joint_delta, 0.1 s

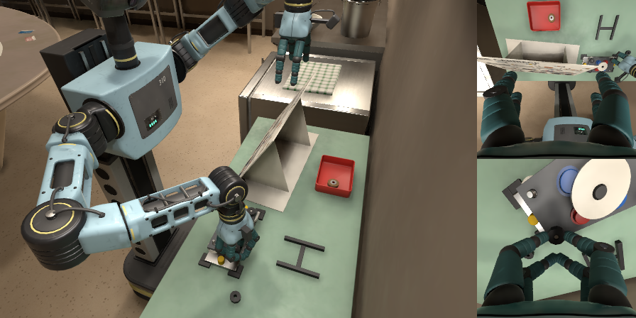R joints 90 59 -97 112 81 -82 -10, 464 -246 60, 9 -5 -99, 46 89 0, 18, tips 18 -17 129, 19 17 130, -19 5 125, -19 -5 125. L joints 127 14 -91 56 -63 115 -42, 491 88 401, 0 0 -100, 0 -100 0, 112, tips 19 66 131, 19 -66 131, -19 -66 131, -19 66 131. Torso joints 652. Base. Camera 640 -609 729, -30 68 -67, 93 37 -5

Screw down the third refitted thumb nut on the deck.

R507495493498503483681485t500526486i500461475m500475483r500525483 L500502500503500499501500
